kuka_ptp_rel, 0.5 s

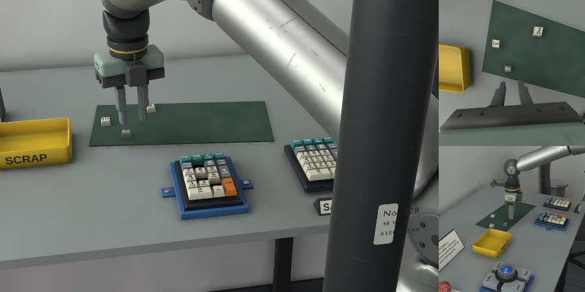R joints -31 64 -17 53 17 65 2, 675 278 59, -1 0 -100, 24 -97 0, 26. Torso joints 515. Camera -424 318 647, 84 -15 -51, -18 -98 0

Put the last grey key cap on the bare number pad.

PTP_REL {A1 0.79, A2 7.65, A3 -1.48, A4 -12.21, A5 1.56, A6 4.36, A7 12.11}
